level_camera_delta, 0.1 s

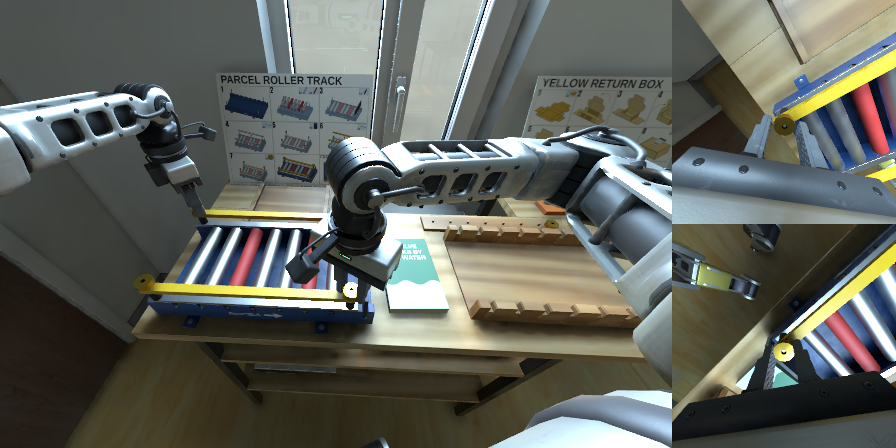R 25 346 215, 0 100 0, -84 0 55, 25. L -307 346 422, 0 100 0, 67 0 -74, 35. Base. Head -17 44. Camera 448, 0 69 72, 100 0 0

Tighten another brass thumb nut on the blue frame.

R500499500500551500490 L500500500500448500500 B500500500 E500500
